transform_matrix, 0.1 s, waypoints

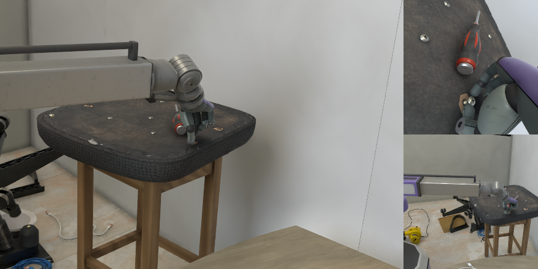R 560 732 204, 18 3 -98, -16 99 0, 2, tips 18 32 104, 18 63 104, 6 35 84, -9 31 77, -18 32 66. Camera 964 -713 783, -24 90 -35, 96 28 7
matrix: -0.970 -0.160 0.183 0.560 -0.158 0.987 0.029 0.732 -0.185 -0.001 -0.983 0.204; gripper: 0.002; thumb: 0.018 0.032 0.104; index: 0.018 0.063 0.104; middle: 0.006 0.035 0.084; ring: -0.009 0.031 0.077; little: -0.018 0.032 0.066

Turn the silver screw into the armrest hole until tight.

matrix: -0.961 -0.207 0.184 0.559 -0.203 0.978 0.040 0.732 -0.188 0.001 -0.982 0.204; gripper: 0.000; thumb: 0.018 0.035 0.104; index: 0.018 0.060 0.104; middle: 0.006 0.035 0.086; ring: -0.009 0.031 0.078; little: -0.018 0.032 0.070
